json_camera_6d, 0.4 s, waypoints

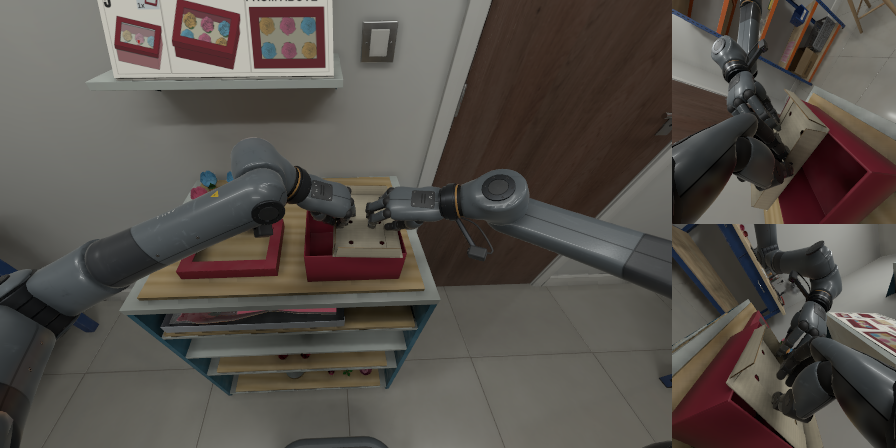R 102 0 553, -31 30 90, -93 -29 -23, 19, tips 18 33 122, 25 68 125, 6 68 125, -13 40 66. L -1 -6 556, 7 34 94, -100 1 7, 0, tips 16 -40 123, 24 -52 125, 6 -53 124, -14 -43 56. Base. Head -2 45. Camera 523, 0 -71 -71
{"right": {"position": [0.102, 0.000, 0.553], "rotation": [-0.192, 0.911, -0.365, -0.931, -0.287, -0.225], "gripper": 0.019, "thumb": [0.018, 0.033, 0.122], "index": [0.025, 0.068, 0.125], "middle": [0.006, 0.068, 0.125], "ring": [-0.013, 0.040, 0.066]}, "left": {"position": [-0.001, -0.006, 0.556], "rotation": [-0.012, 0.942, -0.336, -0.997, 0.013, 0.073], "gripper": 0.000, "thumb": [0.016, -0.040, 0.123], "index": [0.024, -0.052, 0.125], "middle": [0.006, -0.053, 0.124], "ring": [-0.014, -0.043, 0.056]}, "base": [0.000, 0.000, 0.000], "head": [-0.034, 0.785]}

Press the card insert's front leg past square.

{"right": {"position": [0.107, -0.009, 0.549], "rotation": [-0.146, 0.921, -0.362, -0.955, -0.227, -0.192], "gripper": 0.029, "thumb": [0.019, 0.023, 0.124], "index": [0.026, 0.068, 0.125], "middle": [0.006, 0.067, 0.124], "ring": [-0.013, 0.040, 0.066]}, "left": {"position": [-0.001, -0.006, 0.556], "rotation": [-0.011, 0.942, -0.335, -0.997, 0.014, 0.073], "gripper": 0.000, "thumb": [0.024, -0.076, 0.102], "index": [0.022, -0.030, 0.113], "middle": [0.006, -0.037, 0.114], "ring": [-0.013, -0.043, 0.056]}, "base": [0.000, 0.000, 0.000], "head": [-0.033, 0.785]}
